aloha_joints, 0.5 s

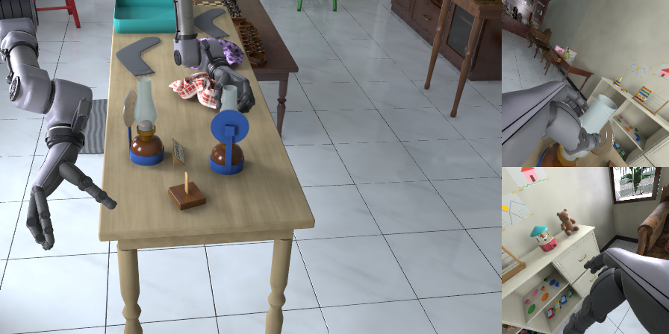R joints -6 -1 95 154 40 -75, 521 -188 266, 70 36 -62, 32 -93 -17, 96, tips 15 -12 123, 26 105 124, 5 106 125, -16 106 122, -40 102 103. L joints -48 1 62 6 59 73, 55 274 179, 76 -51 -40, -56 -82 -3, 41, tips 19 -18 125, 23 -73 125, 5 -75 125, -12 -42 56, -28 -40 51. Torso joints 760. Base. Camera 1334 -275 889, -76 37 -54, 40 91 6
[-0.837, 0.010, 1.079, 0.113, 1.023, 1.266, 0.42, 0.019, -0.018, 0.125, 0.023, -0.073, 0.125, 0.005, -0.075, 0.125, -0.012, -0.042, 0.056, -0.028, -0.040, 0.051, -0.105, -0.013, 1.656, 2.689, 0.701, -1.308, 1.00, 0.015, -0.012, 0.123, 0.026, 0.105, 0.124, 0.005, 0.106, 0.125, -0.016, 0.106, 0.122, -0.040, 0.102, 0.103, 0.760, 0.000, 0.000, 0.000]

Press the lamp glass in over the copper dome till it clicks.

[-0.870, 0.024, 1.102, 0.122, 1.031, 1.277, 0.66, 0.016, -0.006, 0.125, 0.024, -0.087, 0.125, 0.005, -0.089, 0.125, -0.012, -0.041, 0.063, -0.027, -0.037, 0.056, -0.107, -0.014, 1.655, 2.687, 0.698, -1.306, 1.00, 0.015, -0.012, 0.123, 0.026, 0.105, 0.124, 0.005, 0.106, 0.125, -0.016, 0.106, 0.122, -0.040, 0.102, 0.103, 0.760, 0.000, 0.000, 0.000]
